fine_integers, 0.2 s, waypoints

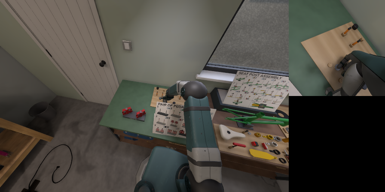R 562 240 33, -39 -17 -91, 83 37 -42, 40, tips 15 8 117, 15 84 118, 6 43 74. Base. Head 25 52. Camera 8 205 858, 56 26 -79, 42 -91 0
56179,24047,3252,-15529,-23985,5319,4022,1543,839,11722,1527,8392,11769,623,4329,7402,0,0,0,4357,9077

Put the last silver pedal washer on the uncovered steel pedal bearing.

57675,24816,3006,-15700,-24252,4828,4138,1557,826,11721,1526,8691,11868,625,4330,7414,-5,1,-2,4352,9077
